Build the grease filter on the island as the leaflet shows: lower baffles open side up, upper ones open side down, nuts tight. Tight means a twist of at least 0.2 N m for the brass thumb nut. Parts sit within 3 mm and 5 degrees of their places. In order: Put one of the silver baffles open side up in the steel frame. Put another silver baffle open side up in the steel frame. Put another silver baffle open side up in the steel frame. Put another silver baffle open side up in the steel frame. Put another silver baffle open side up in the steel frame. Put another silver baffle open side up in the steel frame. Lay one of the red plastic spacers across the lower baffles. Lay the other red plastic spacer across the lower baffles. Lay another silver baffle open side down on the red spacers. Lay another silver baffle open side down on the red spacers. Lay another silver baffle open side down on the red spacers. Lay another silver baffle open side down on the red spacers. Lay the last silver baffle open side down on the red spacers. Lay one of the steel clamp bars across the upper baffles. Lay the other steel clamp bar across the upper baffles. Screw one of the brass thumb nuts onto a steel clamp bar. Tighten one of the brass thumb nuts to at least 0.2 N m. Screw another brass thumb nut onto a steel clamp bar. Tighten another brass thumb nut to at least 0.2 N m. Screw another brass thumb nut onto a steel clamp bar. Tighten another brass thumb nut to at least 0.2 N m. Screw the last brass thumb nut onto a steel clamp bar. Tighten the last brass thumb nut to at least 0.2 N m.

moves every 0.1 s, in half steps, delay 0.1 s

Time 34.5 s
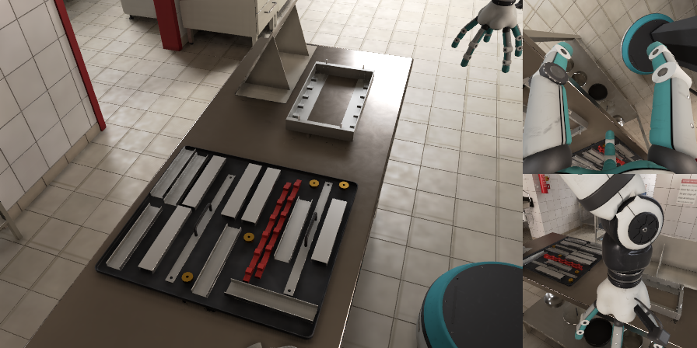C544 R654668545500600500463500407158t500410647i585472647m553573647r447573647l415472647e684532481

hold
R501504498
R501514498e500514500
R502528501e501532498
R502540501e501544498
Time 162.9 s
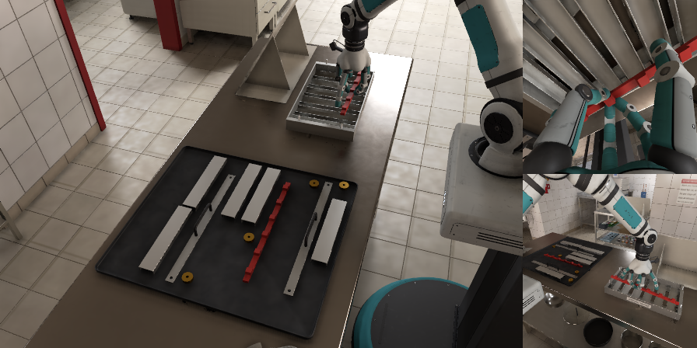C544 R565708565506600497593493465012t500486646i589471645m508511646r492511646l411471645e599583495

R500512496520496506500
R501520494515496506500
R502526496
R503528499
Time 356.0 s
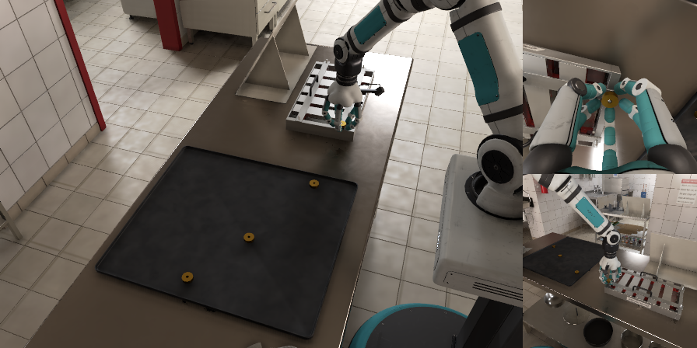C544 R552714529500600500418500442031t500476647i523492647m514519647r486519646l477493647e587582464

R501498498500392500500
R501498498500392500500t500501500i499500500m499499500l501500500
R501498498502394501500t500505500i496501500m497496500r502497500l504501500
R503498499502396501500t500505500
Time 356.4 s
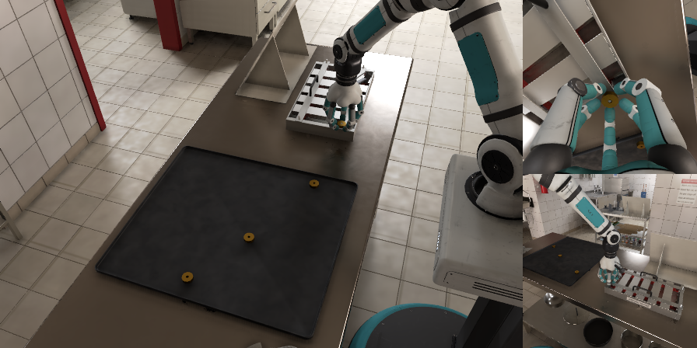C544 R552714529500600500494500400029t500478647i522493647m513518647r486519646l478493647e587582464

R504498497500426500500t500505500i495502500m497496500r502497500l505502500
R501498498500468500500t500501500i495502500m497496500r503497501l505502500
Rm500499499r503497500l502501500
Rt500505498i496501498m497495497r502497498l504502498
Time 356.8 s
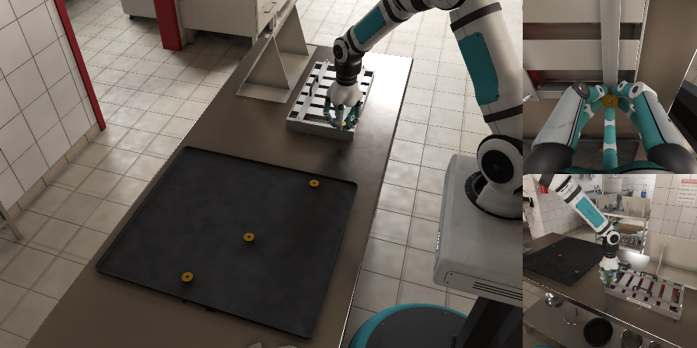C544 R552714529500600500527500404024t500480647i518494648m512517648r489516647l482494647e587582464

Rt500509495i491503494m493490493r505493494l509504494
R501500498500530500500i490503493r505492494l510504494
R502498496500570500500t500508496i490503494m493489494
R502496496500592500500m493489494
R502498496500598500500t500509496i489504494m492488493r505491495l510504494
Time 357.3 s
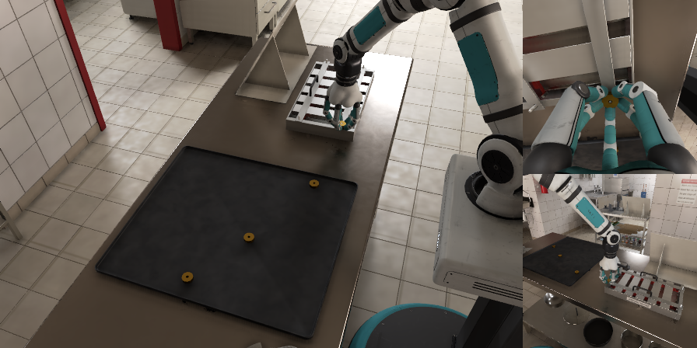C544 R552715529500600500494500400022t500481647i517494646m511516647r490515646l483494646e587582464

R501498498500600500500t500511495i487505493m491487492r506490494l512505493
R501498498500600500500t500512494i486505492m490486491r507489493l513505492
R501496498500600500500
R502496496500600500500t500511494l513505493
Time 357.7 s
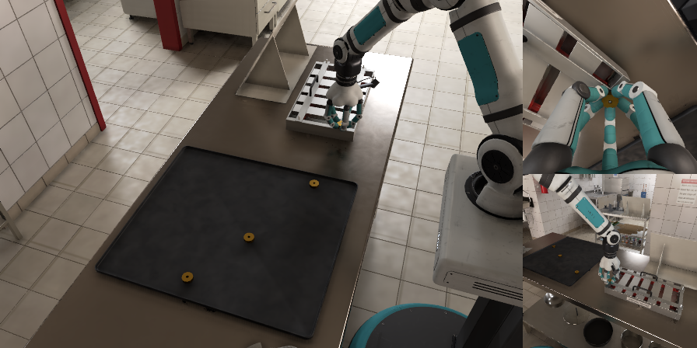C544 R552715529500600500428500430021t500482647i517494646m511516646r490515645l483494646e587582464

R501496498500600500500m491486491
R501496498500600500500
R501496498500600500500
R501496498500600500500
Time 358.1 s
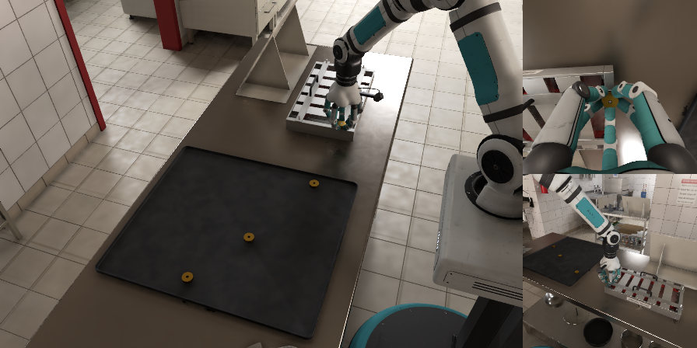C544 R552715529500600500400500497021t500482647i517494646m511516646r490515645l483494646e587582464

R501496498500600500500
R501496498502600501500
R501496498502600501500
R501496498500598500500
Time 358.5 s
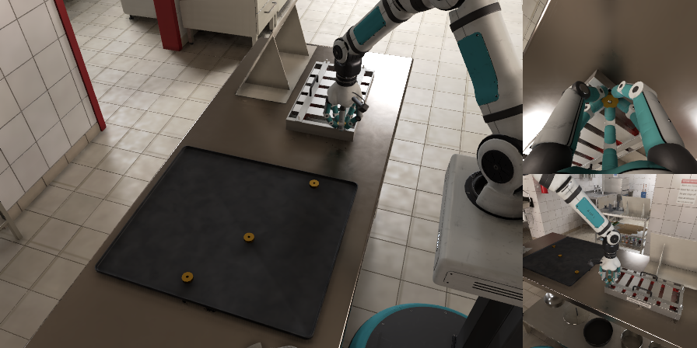C544 R552715529500600500425500566021t500482647i517494646m511516646r490515646l483494646e587582464

R501496498500570500500
R501496498500532500500
hold
hold
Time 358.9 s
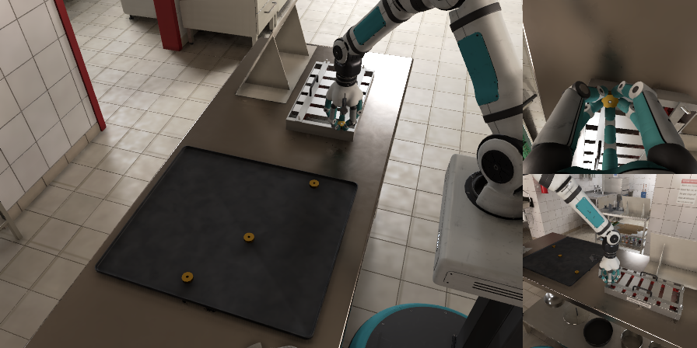C544 R552715529500600500457500590021t500482647i517494646m511516646r490515646l483494646e587582464

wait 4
R501494498
hold
hold
R501494498502518501500t501513493i484506491m490483489r508486491l515506491
R501494498502534501500t501517490i479508486m486478484r511481486l521508486
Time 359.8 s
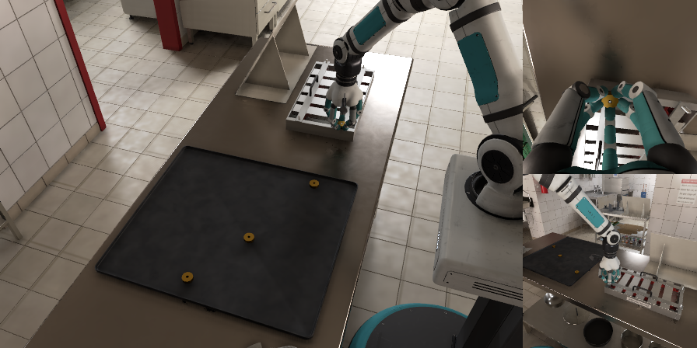C544 R552715529500600500462500592021t500482647i517494646m511516646r490515645l483494646e587582464

R501494498500542500500t501518489i478508485m486477483r511480486l522508485
R501494498500542500500
R501494498500542500500
R501494498500542500500t501518490
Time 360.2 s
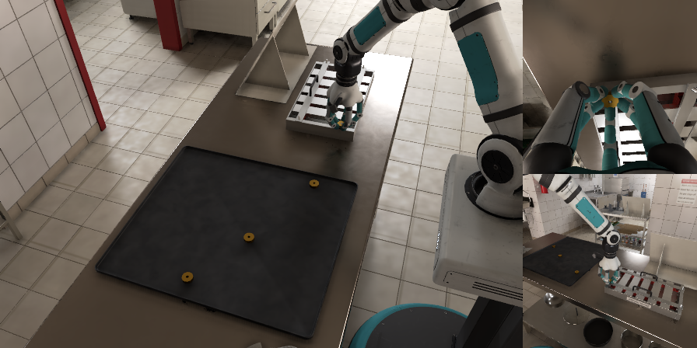C544 R552715529500600500488500599020t500482646i517494646m511515646r490515645l484494646e587582464

R501494498500542500500
R500494500502542501500
R500494500502542501500
R501494498500542500500t501518489i479511485m484479483r509479486l522504486
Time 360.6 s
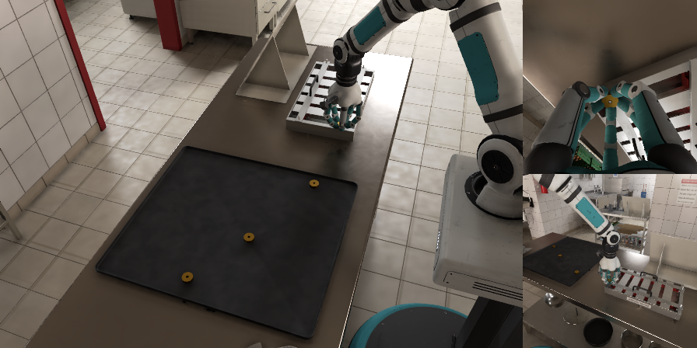C544 R552715529500600500523500597020t500482647i516492645m513513646r492516645l483497646e587582464

R501494498500542500500t501518489i480513486m483481484r507478486l523502486
R501494498500542500500t501516491i484514488m483484486r505479488l522499488
R503494499502542501500t501518490i482515487m481483484r506476486l524499486
R503494499502542501500t501518490i482516486r505476486l525499485
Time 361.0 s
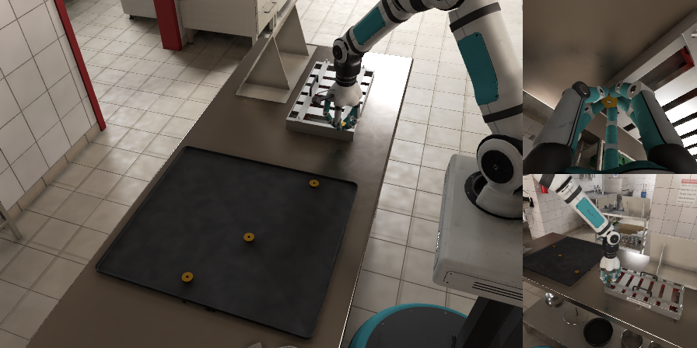C544 R552715529500600500552500586020t500482646i515491645m513512646r493517645l482497646e587582464

R501494498500544500500t501518489l525498485
R501494498500542500500t501518489i482517486r504475486
R501494498500532500500
R501498498500494500500t501518489i483518486m480484484l526496485
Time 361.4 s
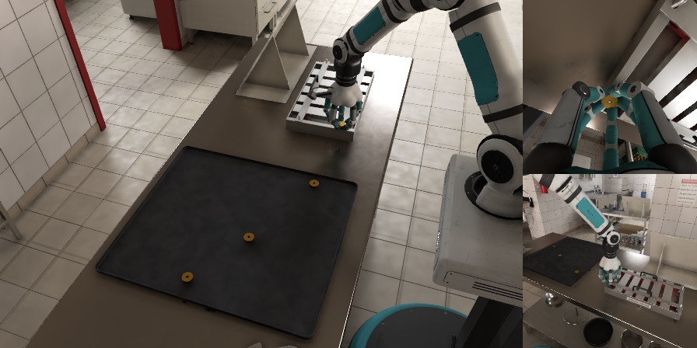C544 R552715529500600500573500568020t500483646i515491645m513512646r493517645l482497646e587582464

Rt501518489i483519486r503474485
Rt501518489m480484484
Rt501518489i483518486
Rt501518489r504474485
Rt501514493i485510490m487487489r507481489l520500489
Rt500505498i495505497m495495497r501493497l507500497
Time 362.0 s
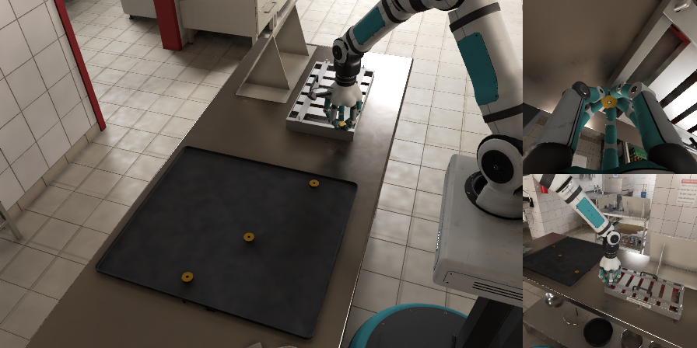C544 R552715530500600500568500574020t500482646i515493645m511513646r491516645l482494646e587582464

Rt500499500i500499500m501500500r499500500l500501500
Ri501500500m500501500r499500500l499500500
Rm500501500r499500500
Rt500499499i501501499l500499499
Rt500497499i503500499m501502499r498502499l498498499
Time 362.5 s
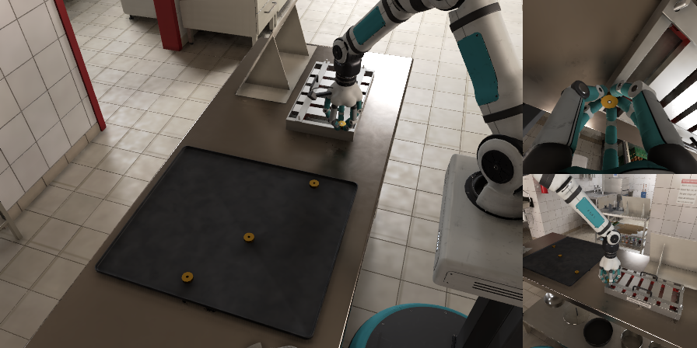C544 R552715529500600500568500573024t500480647i517492646m513515647r490518646l480494646e587582464

Rt500496499i504500499m502503499r497503499l496498499
Rt500497500i504500500m502503499r496503499l497498500
Ri502500501r498501501l498499501
Rt500499501i502500501m500502501
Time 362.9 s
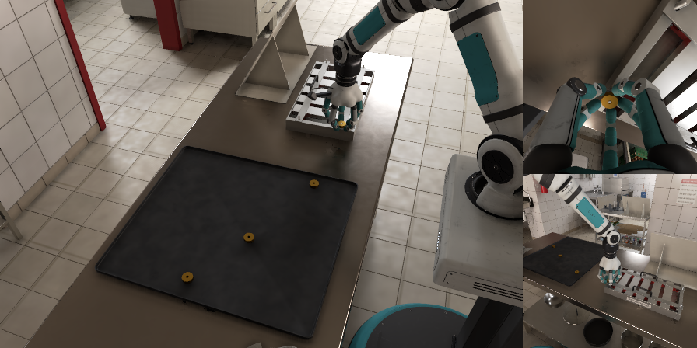C544 R552715529500600500568500573032t500476646i521492646m514518646r487521646l477492646e587582464

Ri502501501m500502501r499499501
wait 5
R503500499
hold
hold
hold
R502490496t500499500i502499501m501502501r499501501l499500500
R502482496
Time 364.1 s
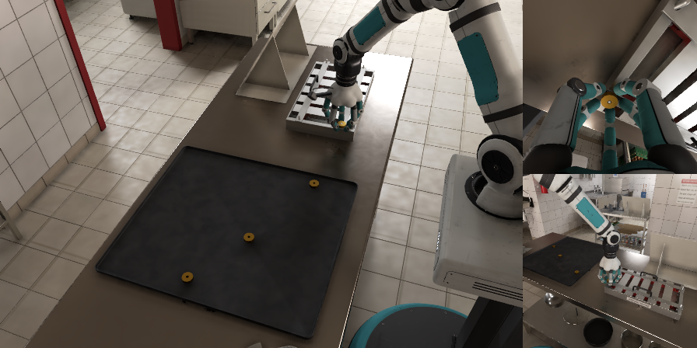C544 R552715529500600500568500573032t500476647i523493646m514519646r486520646l477492647e587582464

R497470494500498500500
R492462489500494500500
R482468475500488500500
R468482461500480500500
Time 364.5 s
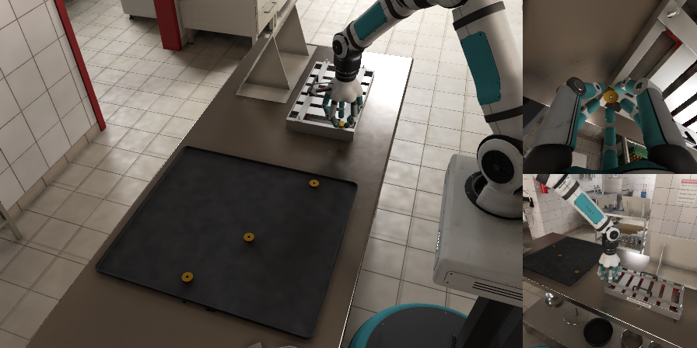C544 R551709528500600500566500575035t500475647i524492647m515521647r485521647l476492647e588578460

R453492444500472500500
R442496429500466500500
R432498415500458500500
R421498405499452502500
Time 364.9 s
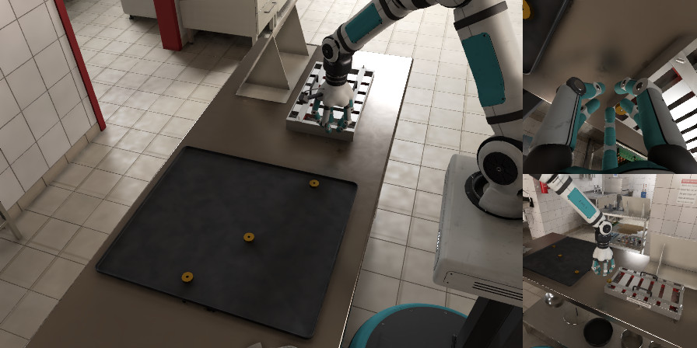C544 R540707515501600500548499588035t500475647i524492647m515521647r485521647l476492647e583576453

R417498400499450502500
R415498399500448500500
R416498397500448500500
R418498398499448502500
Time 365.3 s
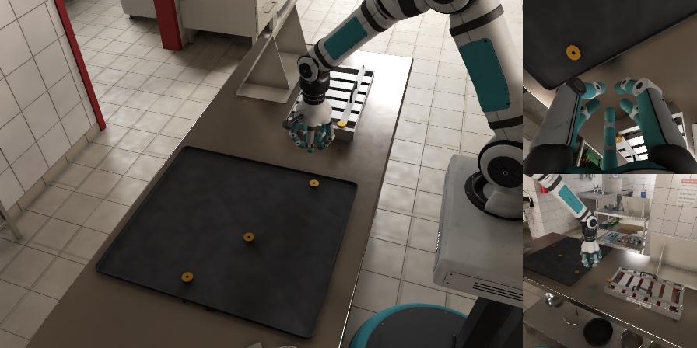C544 R521707493501600501511499599035t500475647i524492647m515521647r485521647l476492647e576575443

R417498400497448501500
R417500400497450501500
R415500399499450502500
R415498399499448502500
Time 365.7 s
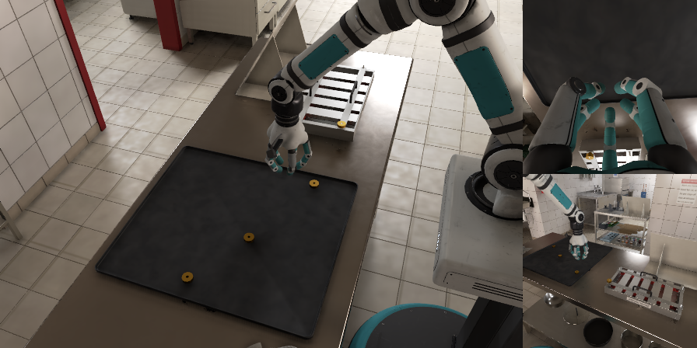C544 R503707471501600501473500596035t500475647i524492647m515521647r485521647l476492647e568576435

R417498400497448501500
R416498402497450501500
R416498402499450502500
R417498400499448502500
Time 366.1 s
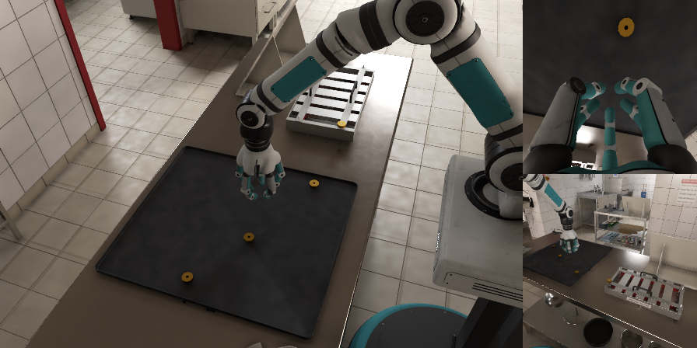C544 R484707450501600501439500579035t500475647i524492647m515521647r485521647l476492647e559581426

R417498400499448502500
R419500401499450502500
R418506403499450502500
R418512403497450501500
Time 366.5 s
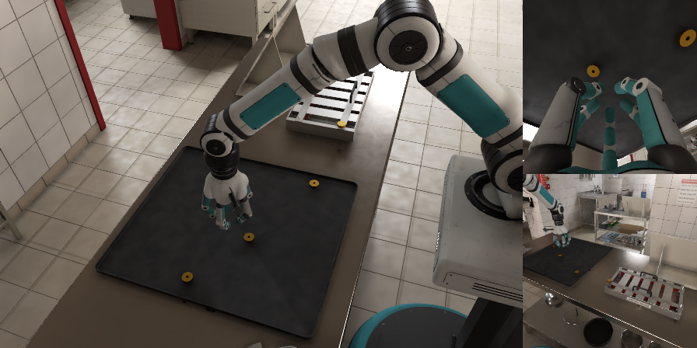C544 R466708428500600501414500550035t500475647i524492647m515521647r485521647l476492647e549589417

R423524410498452499500
R433534420499458502500
R447536434499466502500
R459528449499474502500
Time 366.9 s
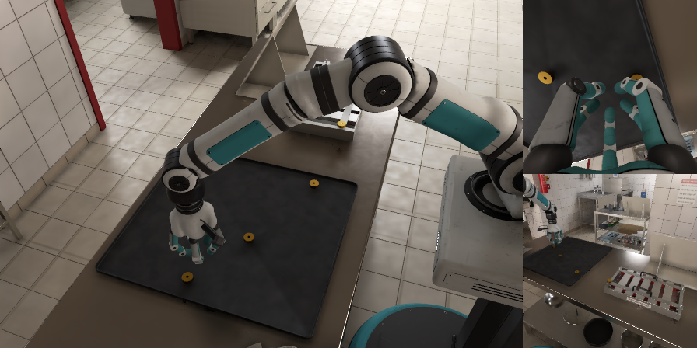C544 R450714408501600500402501519035t500475647i524492647m515521647r485521647l476492647e538604409

R474518468499482502500
R485508481499490502500
R495502493499496502500
hold
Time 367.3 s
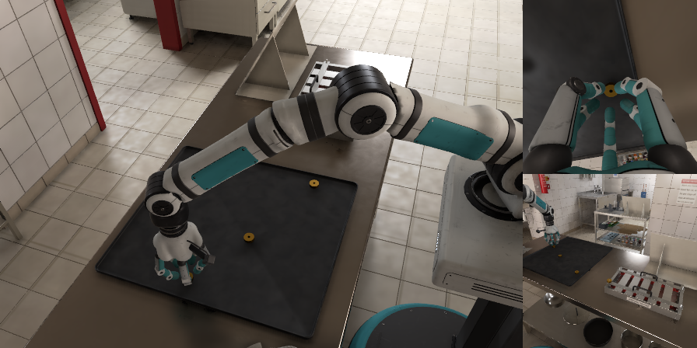C544 R444718402500600500400500507035t500475647i524492647m515521647r485521647l476492647e535610407

R504498502
hold
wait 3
R503498504
hold
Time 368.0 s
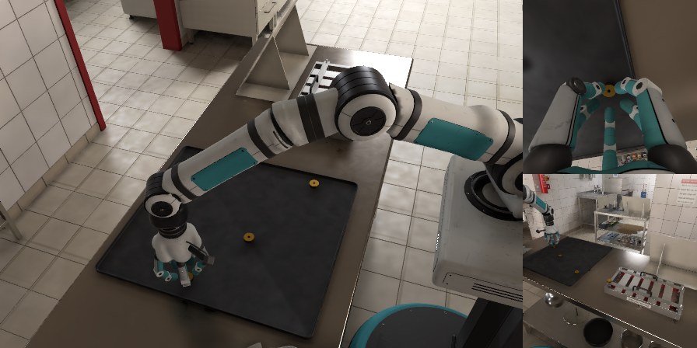C544 R444718402500600500400500507035t500475647i524492647m515521647r485521647l476492647e536610407

hold
R504496502
hold
R504502500
R505510498
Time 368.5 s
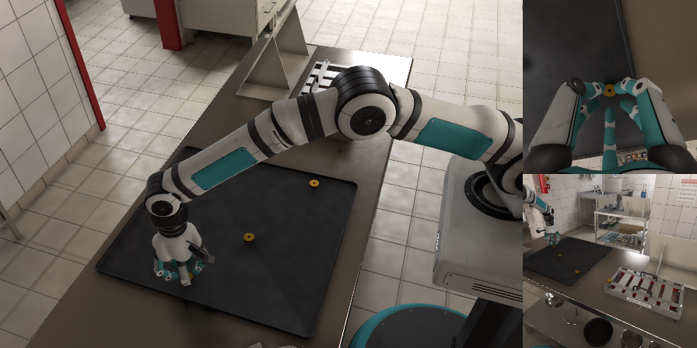C544 R444718402500600500400500507035t500475647i524492647m515521647r485521647l476492647e536609407

R505516498500498500500
R504518500
R504518502
R504516502
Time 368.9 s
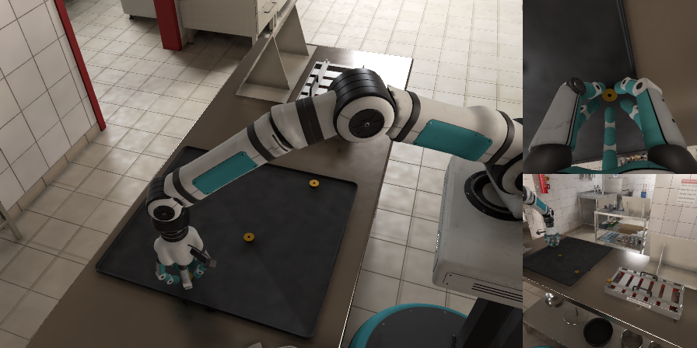C544 R445721402500600500400500506035t500475647i524492647m515521647r485521647l476492647e535611407

R502512501
R502508501
R504504502
hold
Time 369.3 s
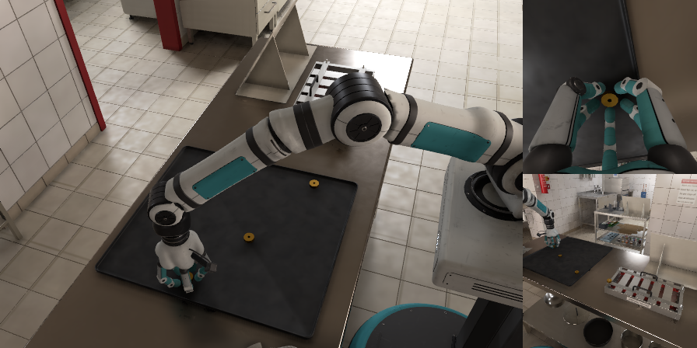C544 R444725402500600500400500506035t500475647i524492647m515521647r485521647l476492647e534613407

hold
R502498501
Rt500504500i496501500m497497500r502496500l503501500
Rt500505500i495502500m496495500r503495500l505502500
Rt500506500i495502500r504495500
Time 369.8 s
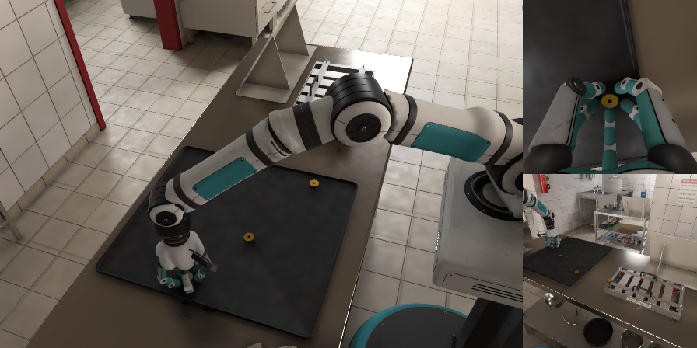C544 R444725402500600500400500506032t500477647i523492647m514520647r486519647l477493647e534613407

Rt500506500i494502500m496495500r504495500l505502500
Rt500503499i497501499m498498499r502498499
Rt500504497i494502496m496494496r504495496l506502496
Rt500508495i489504493m493489493r507490493l511503493
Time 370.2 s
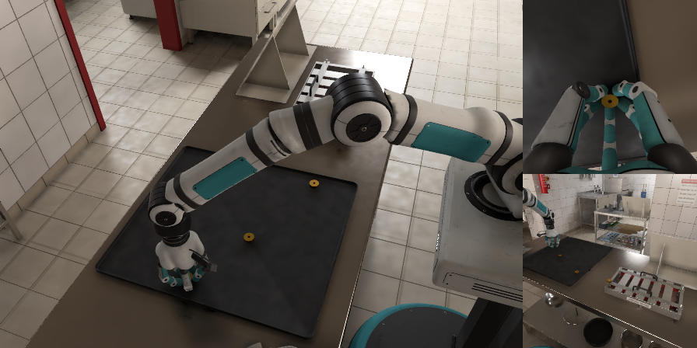C544 R444725402500600500400500506023t500481647i519494647m511516647r489516647l481494647e534613407

Rt500510494i486504491m491487491r509488491l514504491
Ri486504493r508489493
Rr508489493l513504493
hold
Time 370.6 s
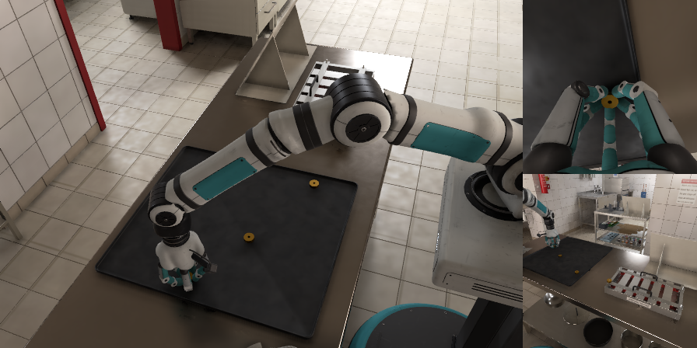C544 R445725402500600500400500506020t500482646i518495646m511515646r489514646l482495645e534613407

hold
R502488501
R504478502
R508460506499498502500
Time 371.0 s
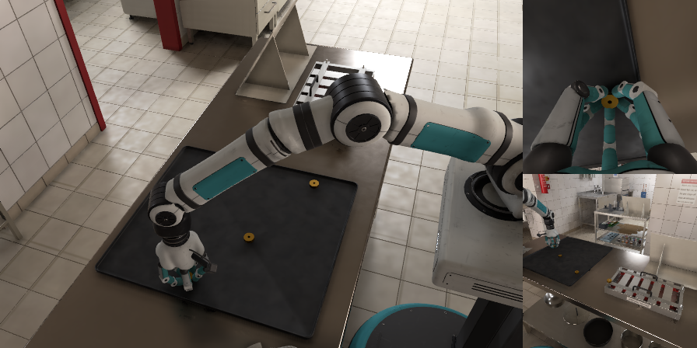C544 R444724402500600500400500506020t500482646i518495646m511515646r489514646l482495645e535612407

R510446514500494500500
R518436530500488500500
R528438546500482500500
R536450564500474500500
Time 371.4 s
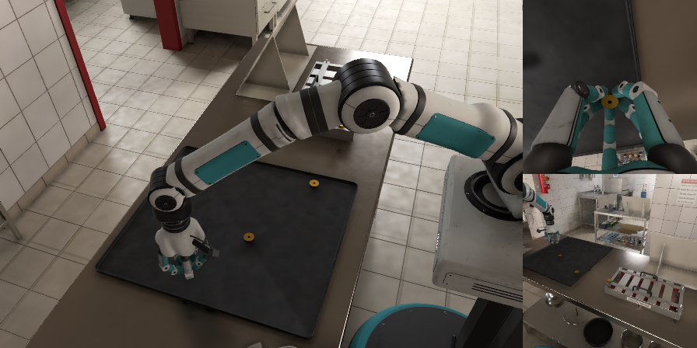C544 R447713406500600500400500500020t500482646i518495646m511515646r489514646l482495645e540602410

R544468580500468500500
R549484587500464500500
R550494589500462500500i486503492r508490493l513503493
R550498589501462498500
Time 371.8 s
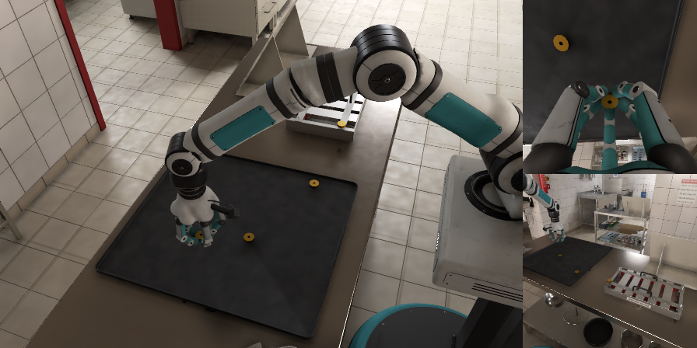C544 R456707423499600500403499475020t500482646i518495646m511515646r489514646l482495645e546593418

R550498589501462498500
R551496588500462500500
R553498589500464500500
R552498590503464499500
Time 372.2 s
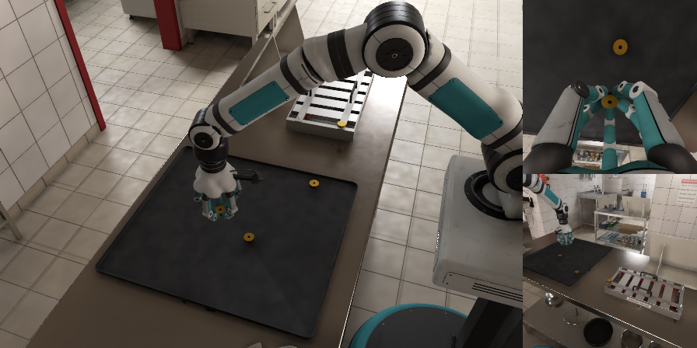C544 R467707442500600499414499449020t500482646i518494646m511515646r489514646l482494645e551588426

R552498590503462499500
R550496589500462500500
R550498589500462500500
R552498590500462500500
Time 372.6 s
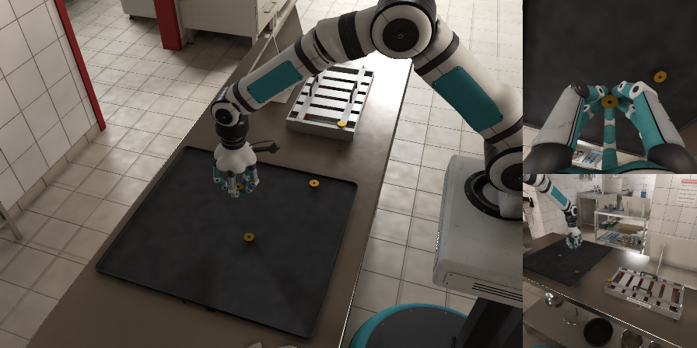C544 R477707462500600500431499427020t500482646i518494646m511515646r489514646l482494645e557585435

R552498590500462500500
R552498590501462498500t500510495i486502493m491489493r509491494l514502493
R550498589503462499500
R550498589502462501500
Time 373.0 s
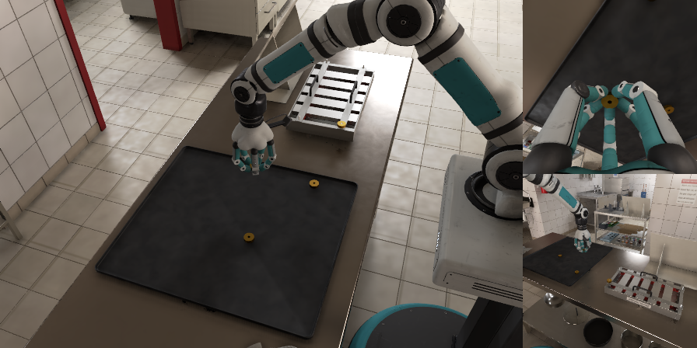C544 R488707481500600500455500411020t500482646i518494646m511515646r490514646l482494646e561585443

R551498588500464500500
R551498588500464500500
R550498589502462501500
R550498589502462501500
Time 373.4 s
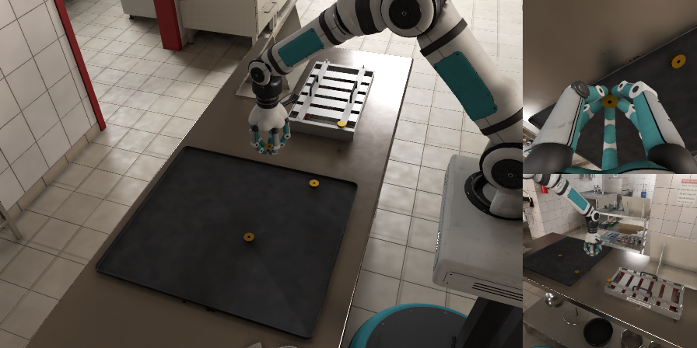C544 R497707498500600499478499403020t500482646i518494646m511515646r490514646l482494646e564586449

R550498589501462498500
R551498588501462498500
R551498588502462501500
R549498587502464501500
